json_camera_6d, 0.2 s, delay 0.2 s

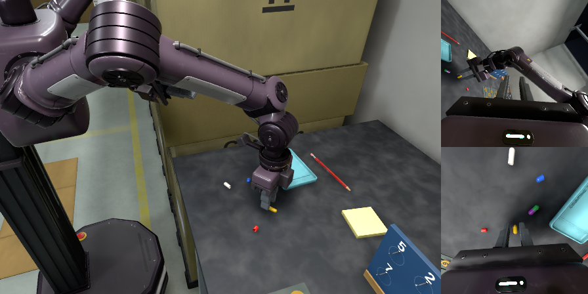R 119 133 731, 0 80 60, 58 -49 65, 21. L -70 -126 644, 87 26 -43, -25 -50 -83, 21. Camera 575, -1 -80 -60
{"right": {"position": [0.119, 0.133, 0.731], "rotation": [-0.814, -0.347, 0.466, 0.581, -0.489, 0.650], "gripper": 0.021}, "left": {"position": [-0.070, -0.126, 0.644], "rotation": [0.432, -0.823, 0.368, -0.253, -0.503, -0.826], "gripper": 0.021}}

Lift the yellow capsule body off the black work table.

{"right": {"position": [0.119, 0.145, 0.739], "rotation": [-0.814, -0.346, 0.467, 0.582, -0.490, 0.649], "gripper": 0.014}, "left": {"position": [-0.070, -0.126, 0.644], "rotation": [0.432, -0.823, 0.369, -0.254, -0.503, -0.826], "gripper": 0.021}}
